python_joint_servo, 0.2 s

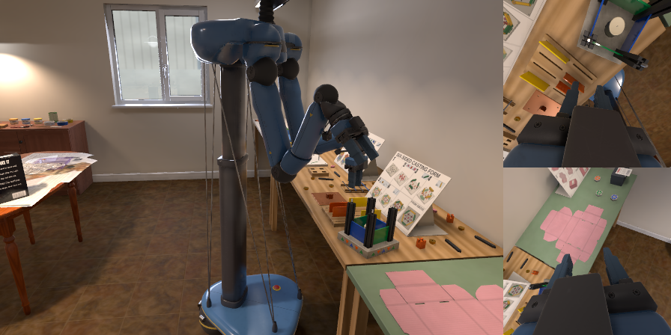R joints 30 15 142 0 -112 0, 463 -436 1257, 61 -35 -71, -50 -87 0, 60. L joints -31 13 103 0 -114 -3, 444 -5 1014, 3 -2 -100, -57 -82 0, 32. Torso joints 815. Base. Camera 428 -1400 1523, -29 90 -31, 95 31 1
right.servo_j([0.525, 0.255, 2.487, 0.004, -1.960, 0.004])
right.gripper.move(0.060)
left.servo_j([-0.547, 0.219, 1.799, -0.002, -1.981, -0.056])
left.gripper.move(0.032)
torso.move(0.815)
base.move(0.000, 0.000, 0.000)

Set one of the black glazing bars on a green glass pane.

right.servo_j([0.523, 0.255, 2.487, 0.002, -1.960, 0.004])
left.servo_j([-0.431, 0.115, 1.900, -0.001, -1.984, -0.106])
